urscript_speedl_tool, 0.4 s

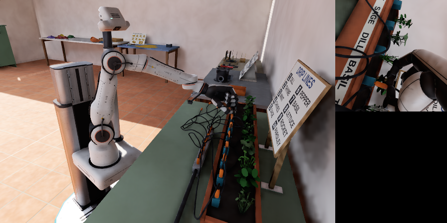R 369 439 938, 53 45 -72, 81 -1 59, 0, tips 26 58 153, 34 75 158, 9 64 89, -14 61 79, -31 60 72. Base. Camera 1420, 1 43 90, 100 -3 0

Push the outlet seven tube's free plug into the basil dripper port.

speedl(in_tool([-0.001, 0.003, -0.002, -0.02, -0.01, 0.00]), a=5)
rq_move(255)
set_thumb([0.000, 0.000, 0.000])
set_index([0.000, 0.000, 0.000])
set_middle([0.000, 0.000, 0.000])
set_ring([0.000, 0.000, 0.000])
set_little([0.000, 0.000, 0.000])
set_base([0.000, 0.000, 0.000])
